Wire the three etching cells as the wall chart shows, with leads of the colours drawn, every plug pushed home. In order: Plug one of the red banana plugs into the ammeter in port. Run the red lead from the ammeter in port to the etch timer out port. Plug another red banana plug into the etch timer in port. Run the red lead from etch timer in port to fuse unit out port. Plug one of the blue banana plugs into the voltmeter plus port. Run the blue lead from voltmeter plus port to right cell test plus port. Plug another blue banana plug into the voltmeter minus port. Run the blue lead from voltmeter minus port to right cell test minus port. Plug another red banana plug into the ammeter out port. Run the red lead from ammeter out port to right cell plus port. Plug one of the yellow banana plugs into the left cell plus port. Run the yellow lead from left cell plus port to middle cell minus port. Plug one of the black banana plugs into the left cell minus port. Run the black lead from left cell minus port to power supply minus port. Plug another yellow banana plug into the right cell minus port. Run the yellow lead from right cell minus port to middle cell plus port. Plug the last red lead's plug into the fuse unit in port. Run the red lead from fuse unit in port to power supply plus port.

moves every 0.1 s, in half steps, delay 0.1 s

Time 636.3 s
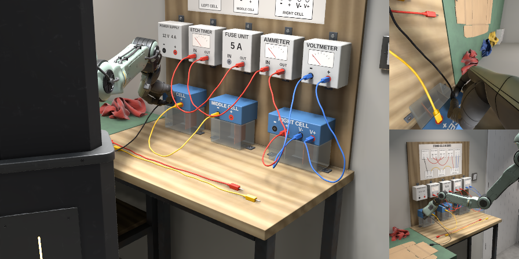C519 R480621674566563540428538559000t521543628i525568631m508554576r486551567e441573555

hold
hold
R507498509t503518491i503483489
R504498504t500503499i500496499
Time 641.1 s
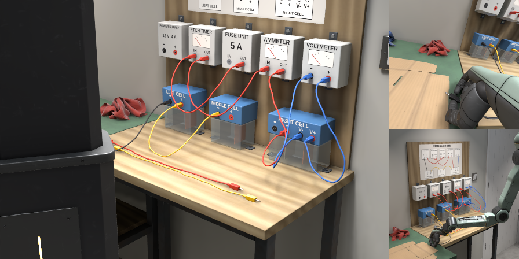C519 R402647649482592534588499548008t523537628i523576631m508552589r486548579e413587530

Ri501495500
Ri501495500
Ri501495500
Rt500502501i499500500
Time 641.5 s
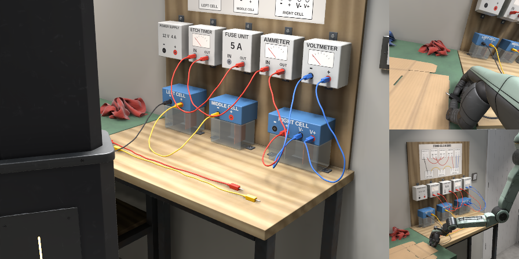C519 R402647649482592534588500548003t523540628i524571631m508552589r486548579e413587530

Rt500504498i500495497m500500499r500500499
Rt501510495i502489494m500500496r500500497
Rt501515492i503484490r500500496
Ri503485491m500500496r500500496
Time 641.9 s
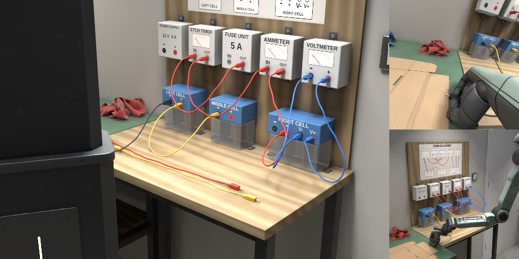C519 R402647649482592534588499548000t523541627i525568630m508552588r486548578e413587530

R502500498t502516493i502484491m500500496r500500497
R502494498m500500496r500501497
R504476500500504500500t503514494i502485491m500500496r500501497
R509450507500508502500t503510496i503489494m500500496r500501497
